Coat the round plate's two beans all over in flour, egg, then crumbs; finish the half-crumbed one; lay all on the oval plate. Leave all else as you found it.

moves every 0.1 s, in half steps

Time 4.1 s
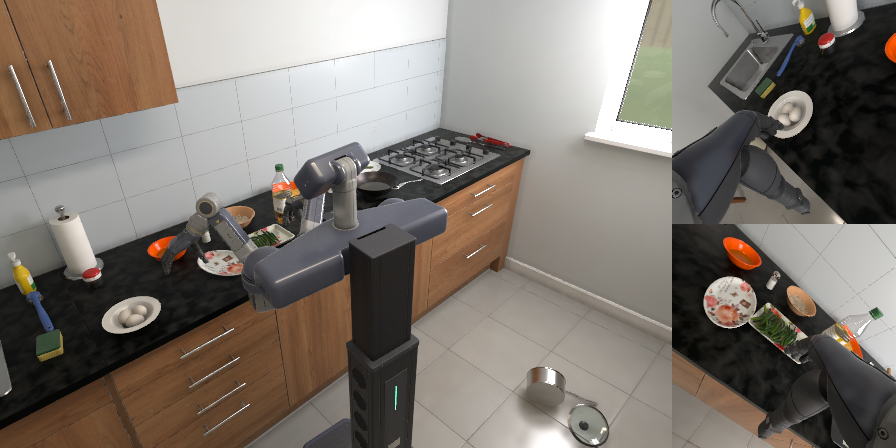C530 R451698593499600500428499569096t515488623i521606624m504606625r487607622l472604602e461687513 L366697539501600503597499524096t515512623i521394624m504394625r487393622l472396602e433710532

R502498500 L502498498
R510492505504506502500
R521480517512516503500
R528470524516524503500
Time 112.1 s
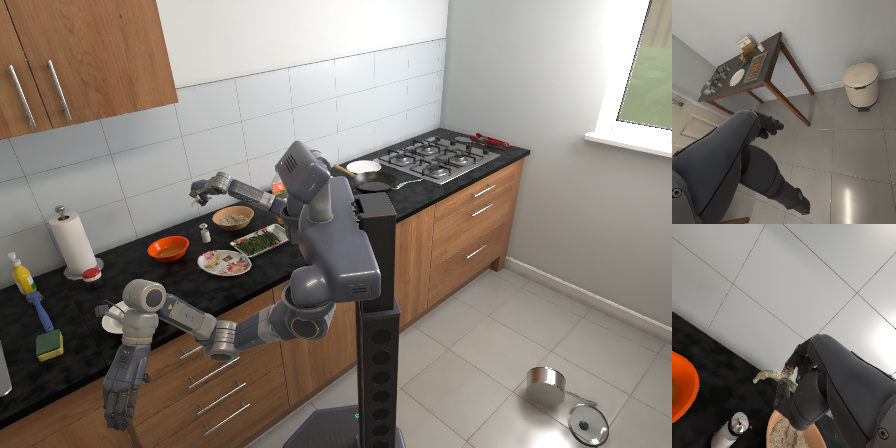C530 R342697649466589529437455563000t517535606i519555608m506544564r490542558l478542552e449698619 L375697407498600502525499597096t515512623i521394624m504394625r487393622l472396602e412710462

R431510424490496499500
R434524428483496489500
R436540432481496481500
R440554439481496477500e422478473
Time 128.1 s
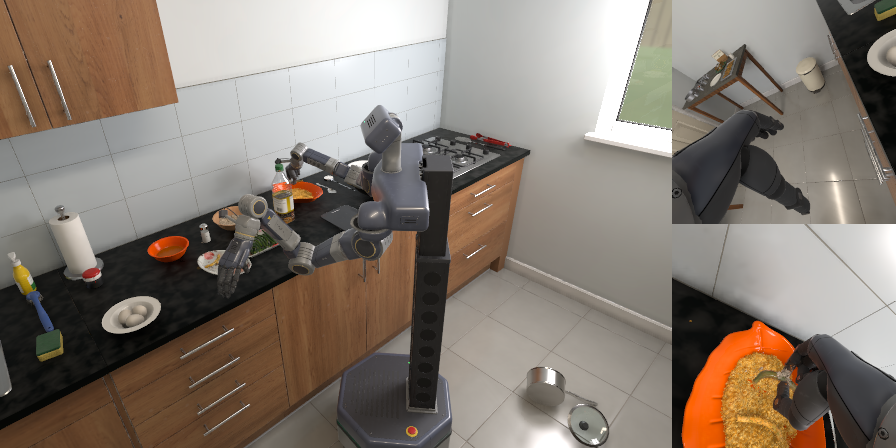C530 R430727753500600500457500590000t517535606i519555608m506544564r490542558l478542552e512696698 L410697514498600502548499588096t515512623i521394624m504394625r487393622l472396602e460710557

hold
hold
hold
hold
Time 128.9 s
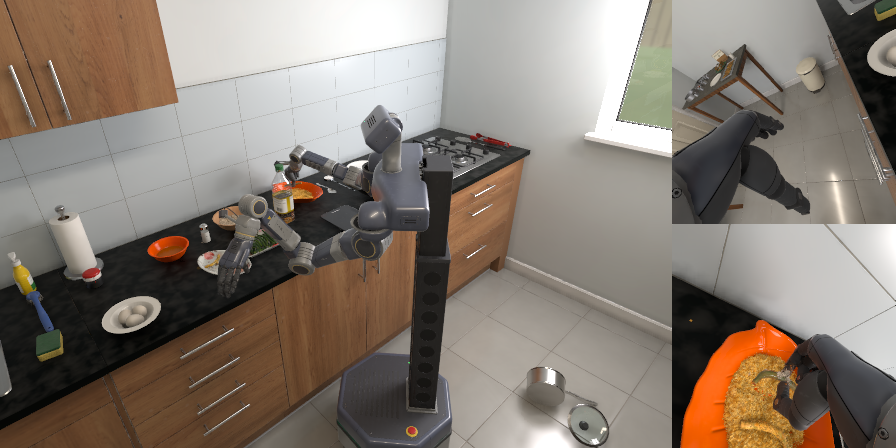C530 R428732755500600500457500590000t517535606i519555608m506544564r490542558l478542552e510697698 L411697514498600502548499588096t515512623i521394624m504394625r487393622l472396602e460710557

R477548513
R483544509500498500500
R490536505
R498530500
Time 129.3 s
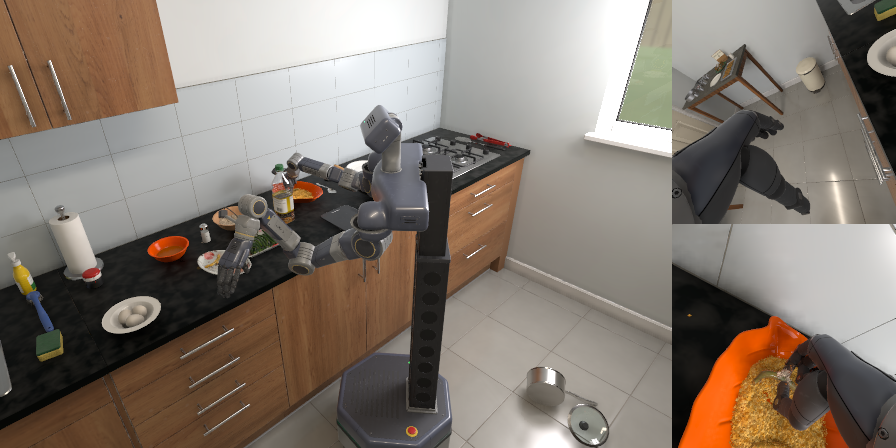C530 R424742757500600500456500590000t517535606i519555608m506544564r490542558l478542552e505698695 L410697514498600502548499588096t515512623i521394624m504394625r487393622l472396602e460710558

R502524496
R508512492
R515500483e520506505
R525498474
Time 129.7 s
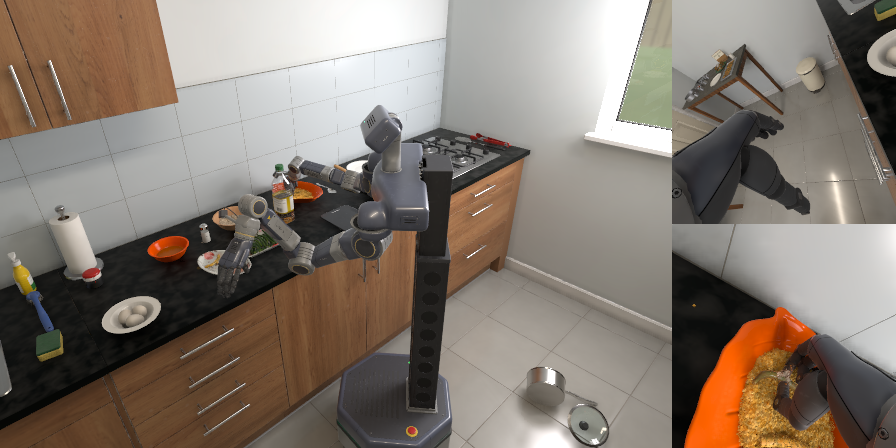C530 R426744755500600500456500590000t517535606i519555608m506544564r490542558l478542552e507701695 L410697514498600502548499588096t515512623i521394624m504394625r487393622l472396602e460710558

R528498470
R525498474
R519498481
R506498494
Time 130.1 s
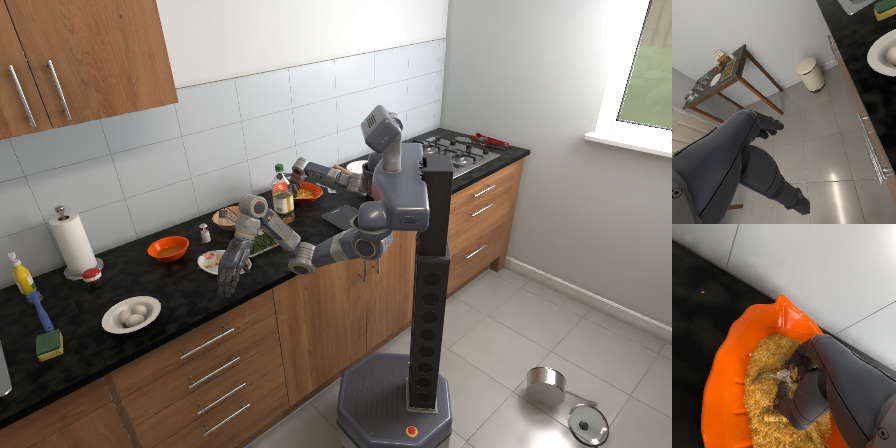C530 R430744750500600500456500590000t517535606i519555608m506544564r490542558l478542552e514705695 L411697514498600502548499588096t515512623i521394624m504394625r487393622l472396602e460710557

R494498506
R489496511
R490498509
R494496504
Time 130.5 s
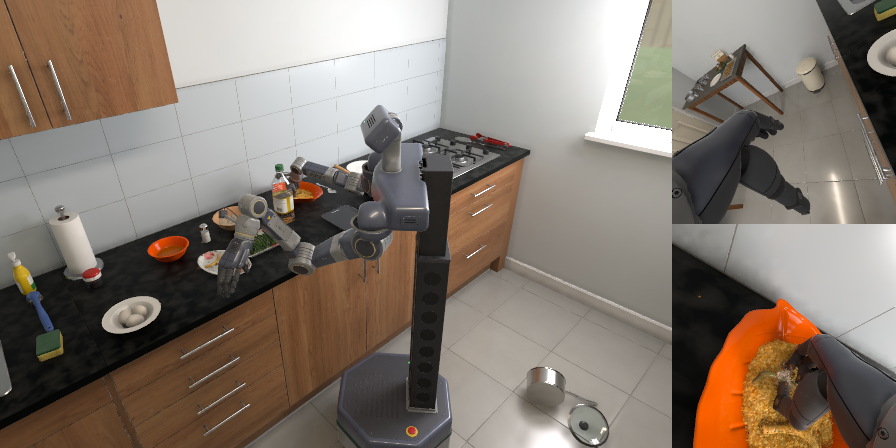C530 R428745753500600500456500590000t517535606i519555608m506544564r490542558l478542552e511703695 L410697514498600502548499588096t515512623i521394624m504394625r487393622l472396602e460710557

hold
hold
hold
hold
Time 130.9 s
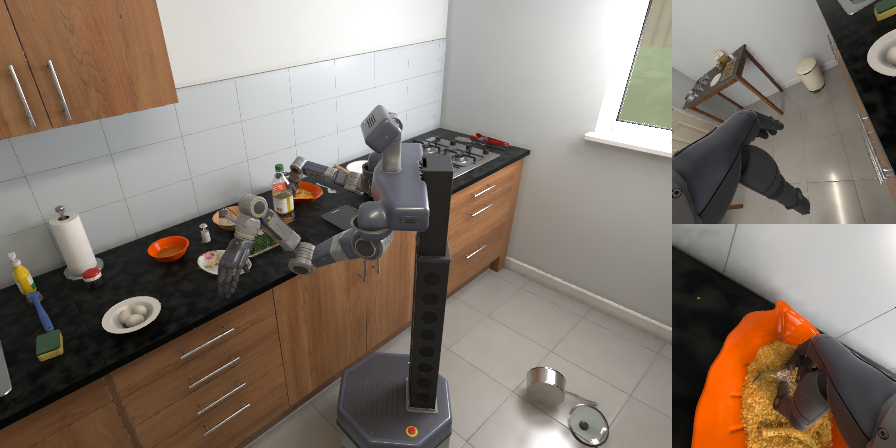C530 R428744753500600500456500590000t517535606i519555608m506544564r490542558l478542552e511703695 L411697514498600502548499588096t515512623i521394624m504394625r487393622l472396602e460710557

hold
hold
R502498498t501503499i501497498m500500501
Rt501499500i500503499m500500502r500500502l500500501
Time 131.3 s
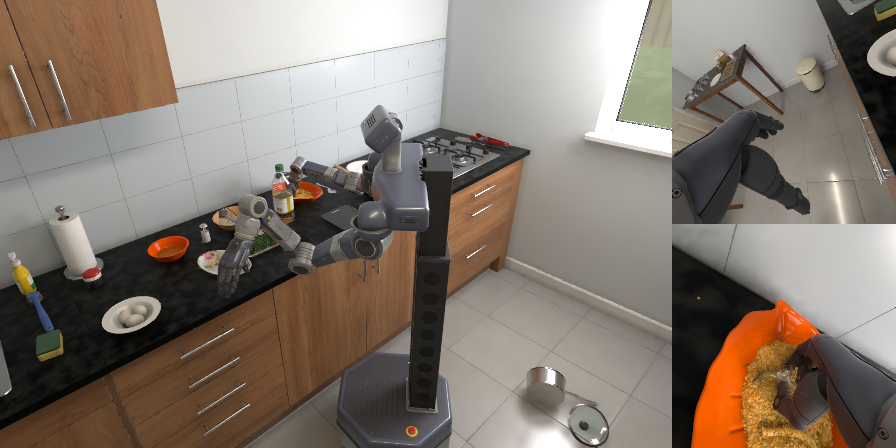C530 R428744753500600500456500590000t517535606i519555608m506544565r490542558l478542552e511703695 L410697514498600502548499588096t515512623i521394624m504394625r487393622l472396602e460710557

Rt500494502i499509500m500499507r500499506l501498505
Rt500493501i498510500m500498508r500498507l501498507
Rt500493500i499509500m500499507r500500504
Rt500497499i499504500m500500502r500500502l500499503
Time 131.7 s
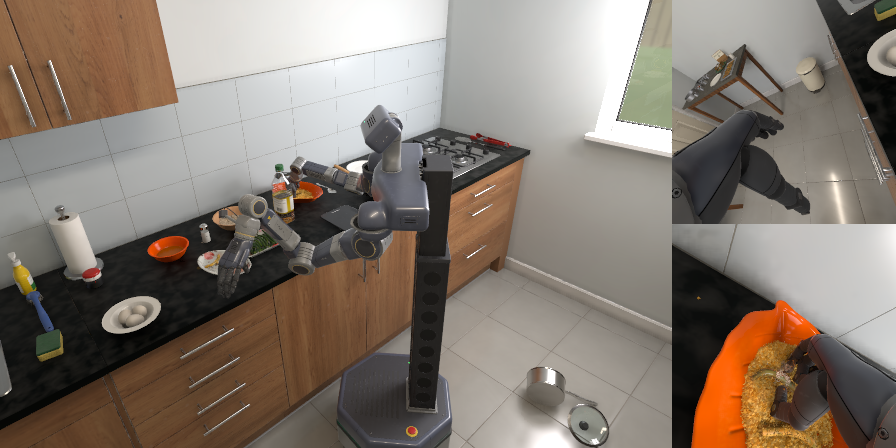C530 R428744753500600500456500590011t517528607i518566608m506543573r490540564l479540559e511703695 L410697514498600502548499588096t515512623i521394624m504394625r487393622l472396602e460710557

Rm500501502r500500502
hold
R504490496
R508476492
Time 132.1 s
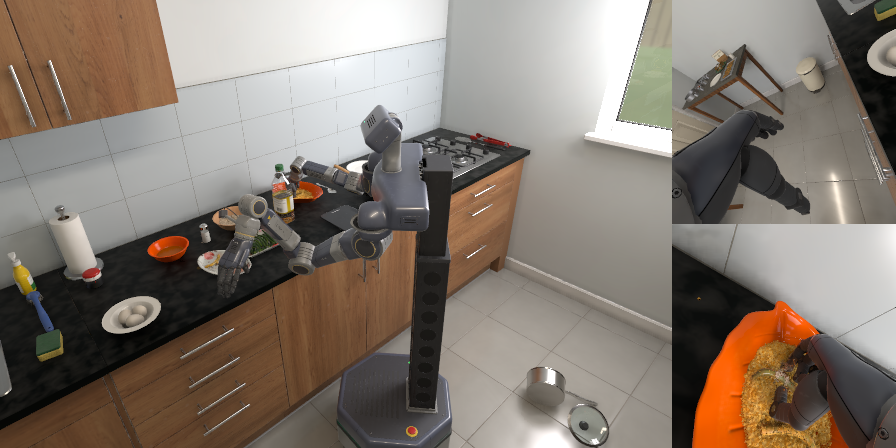C530 R428743753500600500456500590012t518528606i517567608m506543574r490540566l479539559e511703695 L410697514498600502548499588096t515512623i521394624m504394625r487393622l472396602e460710557

R517472485
R529484474
R529502474
R517512485
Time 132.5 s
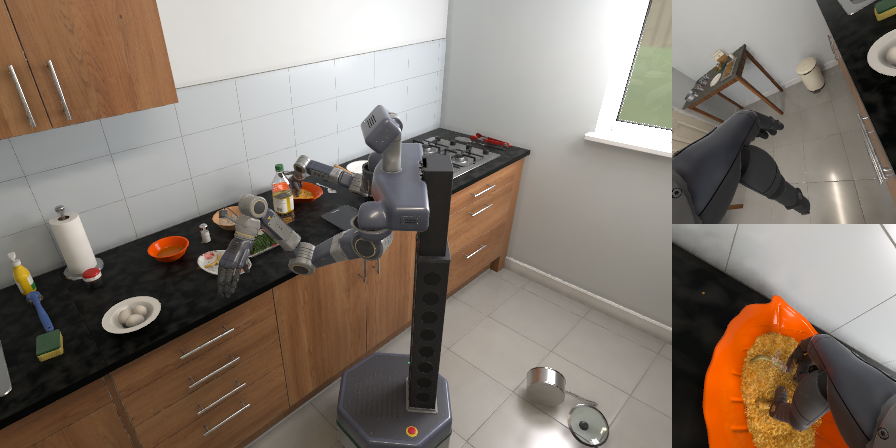C530 R433741749500600500456500590012t518528606i517567608m506544574r490540566l479539559e516705696 L411697514498600502548499588096t515512623i521394624m504394625r487393622l472396602e460710557

R506514496
R498506502
R496502506
R495502510
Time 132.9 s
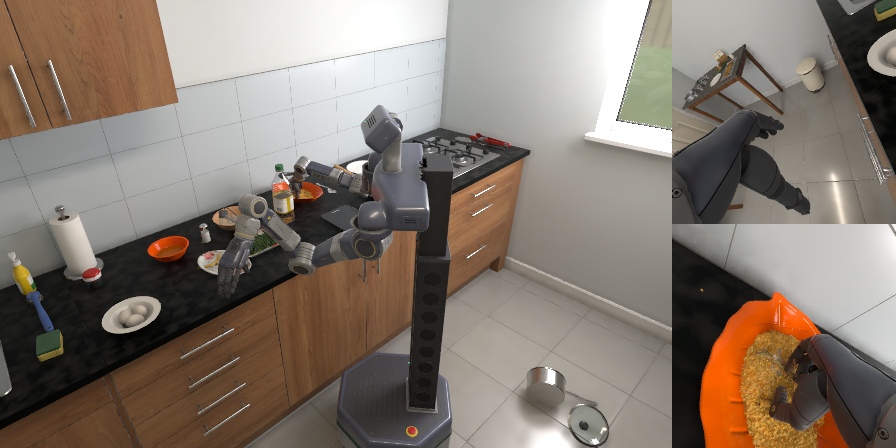C530 R432743750500600500456500590012t518528606i517566607m506544574r490540566l479539559e516706695 L411697513498600502548499588096t515512623i521394624m504394625r487393622l472396602e460710558

R493502512i500500501
R493500514
R493498514
R495496512
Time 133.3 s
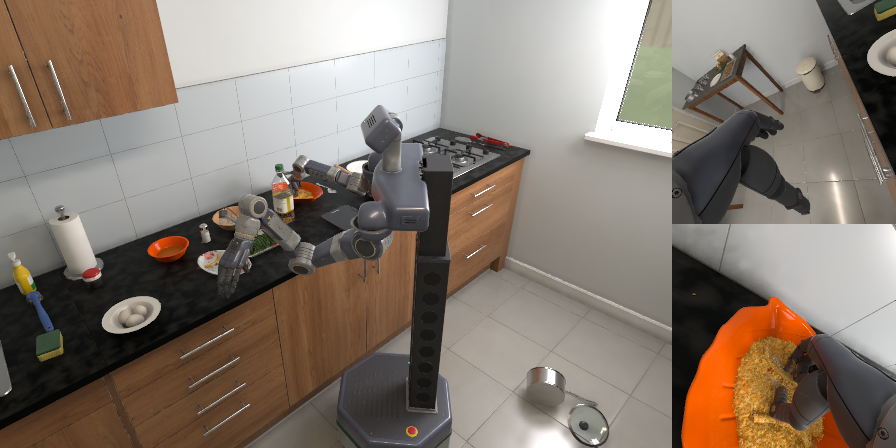C530 R431743753500600500456500590012t518528606i518566608m506544574r490540566l479539559e513704696 L410697514498600502548499588096t515512623i521394624m504394625r487393622l472396602e460710558

R497490510i500501501
R499482512
R503482512
R503486512
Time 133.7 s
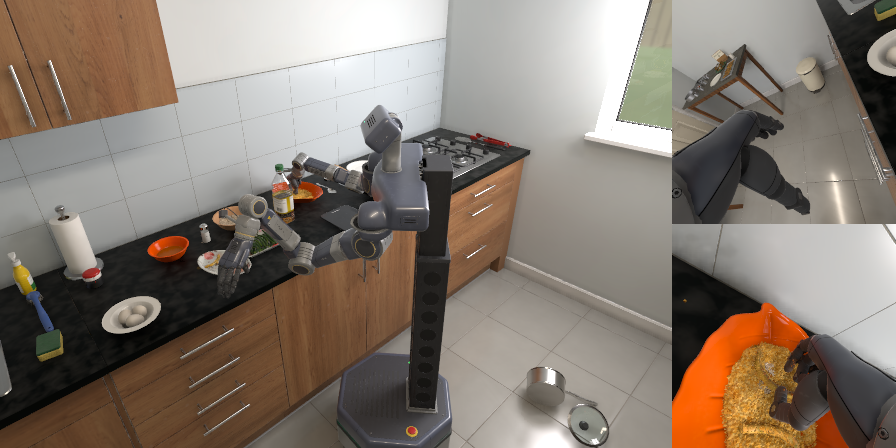C530 R430740756500600500456500590012t518528606i518566608m506544574r490540566l479539559e512702696 L411697514498600502548499588096t515512623i521394624m504394625r487393622l472396602e460710557

R503490510
hold
hold
hold
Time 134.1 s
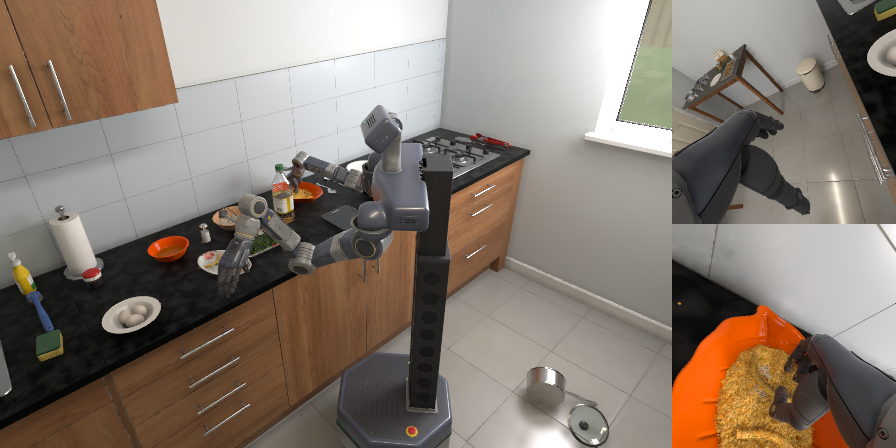C530 R430739757500600500456500590012t518528606i518566608m506544574r490540566l479539559e511701696 L410697514498600502548499588096t515512623i521394624m504394625r487393622l472396602e460710557

hold
hold
R502500498
hold
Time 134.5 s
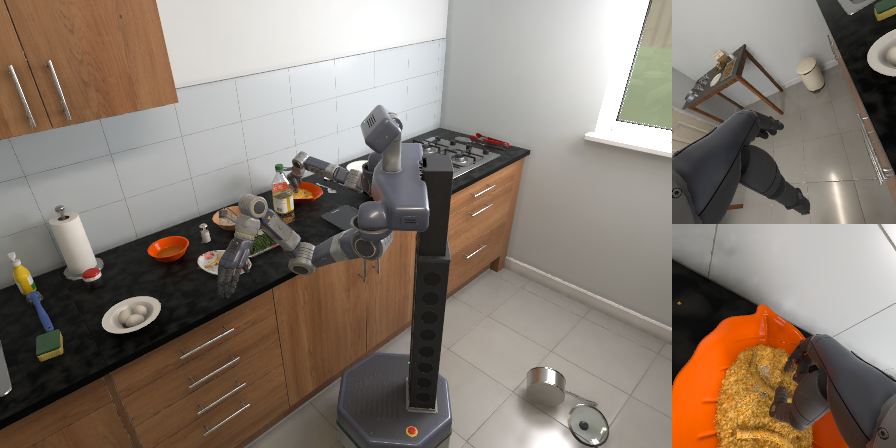C530 R430740757500600500456500590012t518528606i518566608m506544574r490540566l479539559e511701696 L410697514498600502548499588096t515512623i521394624m504394625r487393622l472396602e460710557

hold
hold
hold
hold
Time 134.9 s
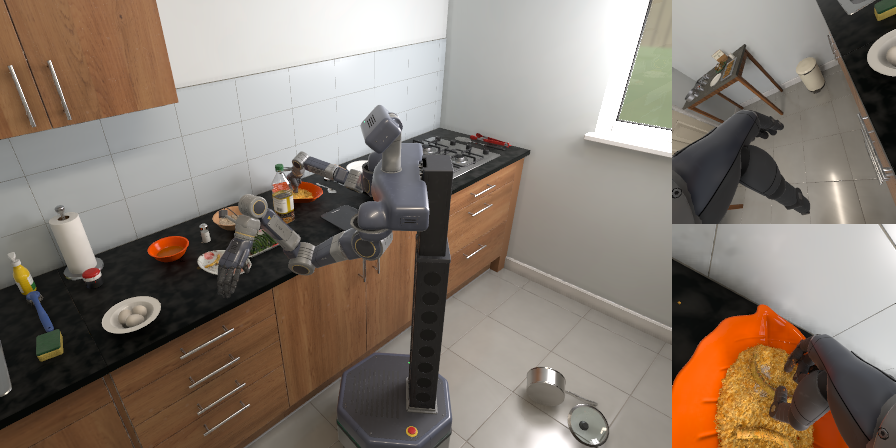C530 R430740757500600500456500590012t518528606i518566608m506544574r490540566l479539559e511701696 L410697514498600502548499588096t515512623i521394624m504394625r487393622l472396602e460710557

hold
R509500485500502500500e510502501
R513504475500504500500
R511510477500504500500
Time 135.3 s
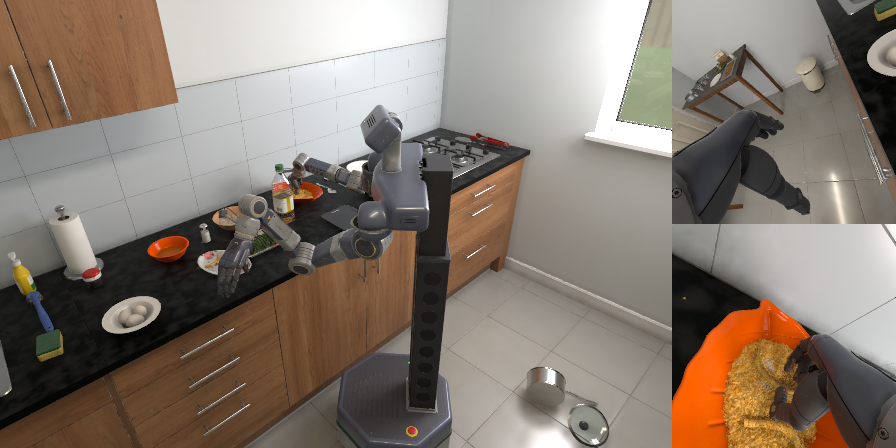C530 R432741754500600500458500591012t518528606i518566608m506544574r490540566l479539559e513702697 L411697514498600502548499588096t515512623i521394624m504394625r487393622l472396602e460710557

R507514488
R504516494
R502512496
R502506498
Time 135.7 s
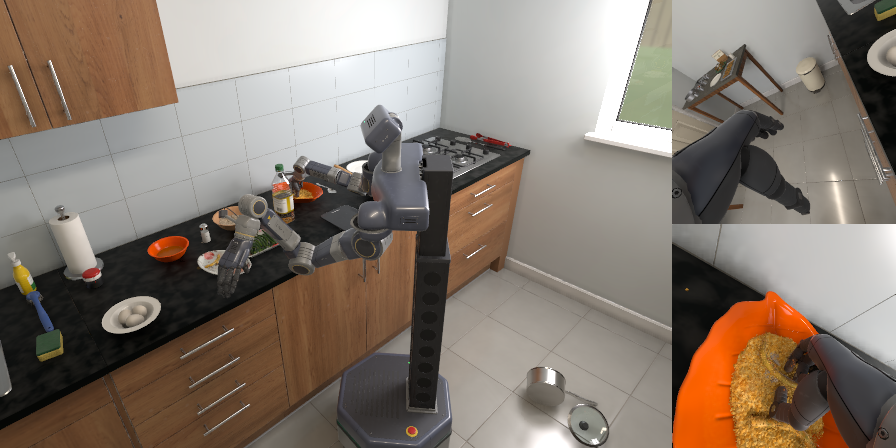C530 R432744754500600500458500591012t518528606i518566608m506544574r490540566l479539559e514704696 L410697514498600502548499588096t515512623i521394624m504394625r487393622l472396602e460710557

R502502498
hold
hold
Ri500500499
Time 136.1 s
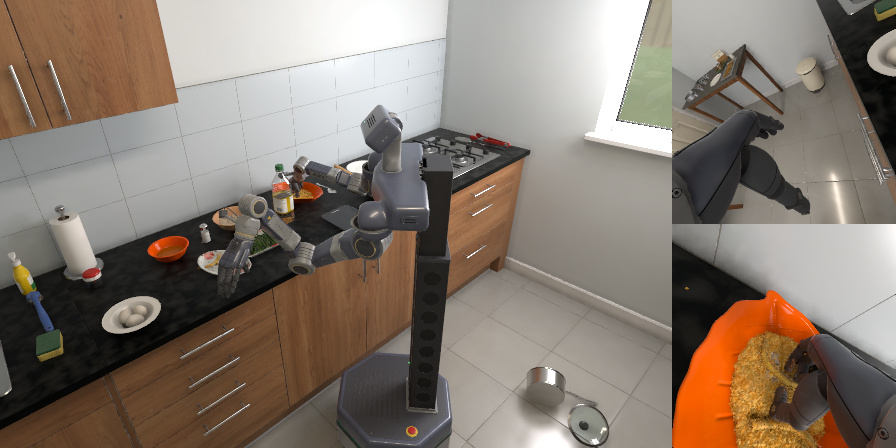C530 R432744754500600500458500591012t518528606i518566608m506544574r490540566l479539559e514704696 L410697514498600502548499588096t515512623i521394624m504394625r487393622l472396602e460710557

hold
hold
hold
hold
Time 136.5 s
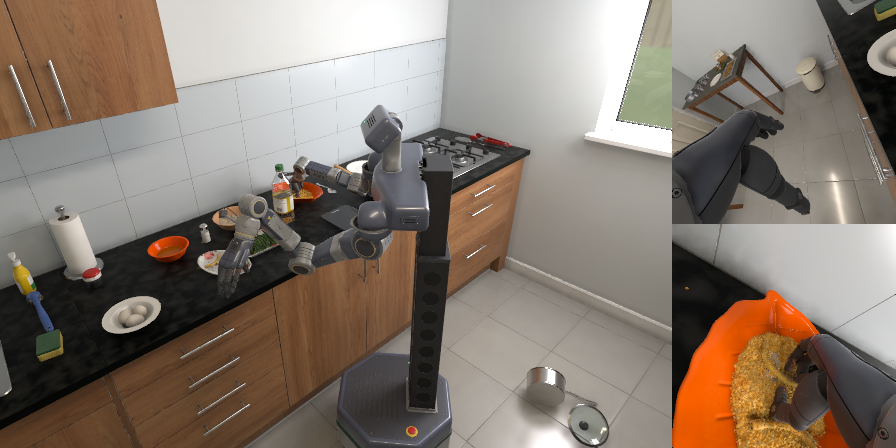C530 R432744754500600500458500591012t518528606i518566607m506544574r490540566l479539559e514704696 L410697514498600502548499588096t515512623i521394624m504394625r487393622l472396602e460710557

hold
Rt500501500
Rt500505500i500496500
hold
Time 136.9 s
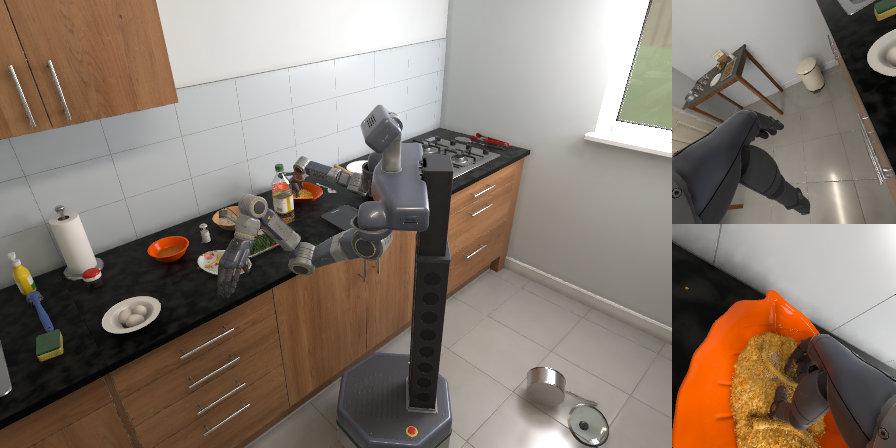C530 R432744754500600500458500591009t518530606i518564607m506544574r490540566l479539559e514704696 L410697514498600502548499588096t515512623i521394624m504394625r487393622l472396602e460710557

Ri500496500
Rt500502500i500496500
Ri501496500
Rt500501500i501496500
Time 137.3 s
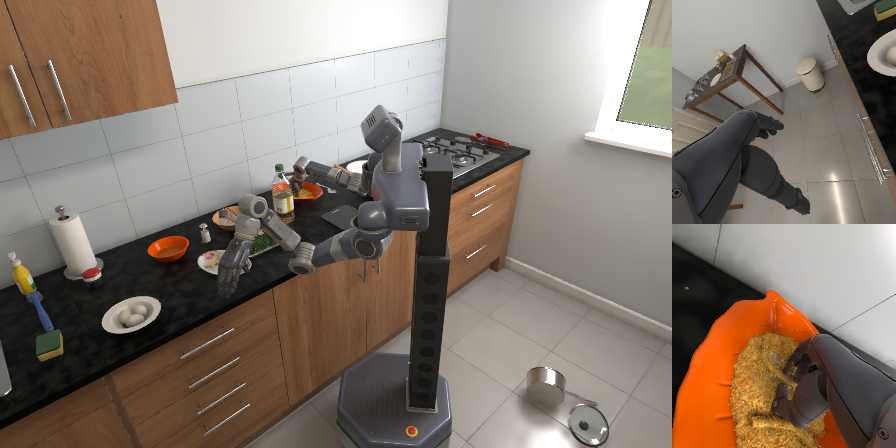C530 R432744754500600500458500591003t518533606i518560607m506544574r490540566l479539559e514704696 L410697514498600502548499588096t515512623i521394624m504394625r487393622l472396602e460710557

Rt500502500i501496500
Rt500503500i500496500
Rt500503500i500496500
Rt500499500i499500500
